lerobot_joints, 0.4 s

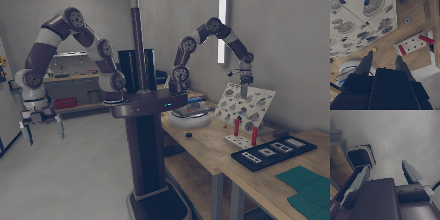R joints 54 17 19 107 0 37 -54, 269 -479 255, 0 0 -100, 0 -100 0, 94. L joints 73 19 27 92 0 43 -23, 173 569 250, -1 0 -100, 77 -64 0, 66. Torso joints 729. Base. Camera 1022 -290 537, -89 35 -30, 38 92 -6
{"right_j1.pos": 54.3, "right_j2.pos": 16.6, "right_j3.pos": 19.1, "right_j4.pos": 107.0, "right_j5.pos": 0.0, "right_j6.pos": 37.4, "right_j7.pos": -54.3, "right_grip.pos": 100, "left_j1.pos": 73.4, "left_j2.pos": 18.6, "left_j3.pos": 27.0, "left_j4.pos": 91.5, "left_j5.pos": -0.4, "left_j6.pos": 43.2, "left_j7.pos": -22.7, "left_grip.pos": 70, "t1.pos": 728.6, "forward.pos": 0.0, "left.pos": 0.0, "turn_left.pos": 0.0}

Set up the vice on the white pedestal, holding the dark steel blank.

{"right_j1.pos": 54.3, "right_j2.pos": 16.6, "right_j3.pos": 19.1, "right_j4.pos": 107.0, "right_j5.pos": 0.0, "right_j6.pos": 37.4, "right_j7.pos": -54.3, "right_grip.pos": 100, "left_j1.pos": 68.1, "left_j2.pos": 25.9, "left_j3.pos": 27.6, "left_j4.pos": 86.4, "left_j5.pos": -0.4, "left_j6.pos": 40.5, "left_j7.pos": -19.0, "left_grip.pos": 41, "t1.pos": 728.6, "forward.pos": 0.0, "left.pos": 0.0, "turn_left.pos": 0.0}
